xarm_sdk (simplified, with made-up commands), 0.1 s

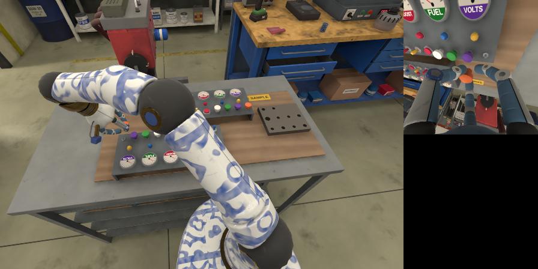R 488 365 1007, 23 -27 -93, 56 82 -10, 25, tips 0 -17 145, 15 8 147, -25 11 150. Base. Camera 13 141 1542, 60 -9 -80, -14 -99 0
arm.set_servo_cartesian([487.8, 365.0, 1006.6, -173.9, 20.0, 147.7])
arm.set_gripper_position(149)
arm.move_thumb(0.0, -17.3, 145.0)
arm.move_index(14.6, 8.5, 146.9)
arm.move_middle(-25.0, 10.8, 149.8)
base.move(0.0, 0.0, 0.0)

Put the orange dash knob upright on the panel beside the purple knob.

arm.set_servo_cartesian([486.2, 387.8, 972.2, -174.4, 20.1, 147.8])
arm.set_gripper_position(57)
arm.move_thumb(0.0, -7.2, 140.5)
arm.move_index(15.2, 9.0, 146.9)
arm.move_middle(-10.5, -4.3, 142.2)
